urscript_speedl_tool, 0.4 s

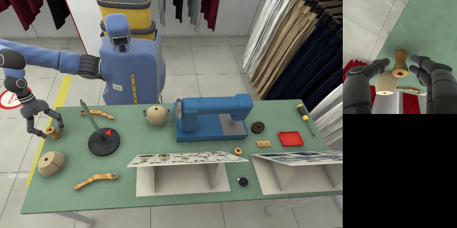R -571 853 477, 25 91 -34, 82 -1 57, 51, tips 0 -38 176, 15 36 178, -15 36 178. Base. Camera 904, 2 82 57, 100 -3 0

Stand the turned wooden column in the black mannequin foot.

speedl(in_tool([0.000, -0.001, 0.016, 0.00, 0.00, 0.00]), a=5)
rq_move(170)
set_thumb([0.000, 0.004, 0.000])
set_index([0.000, -0.005, 0.000])
set_middle([0.000, -0.005, 0.000])
set_base([0.000, 0.000, 0.000])
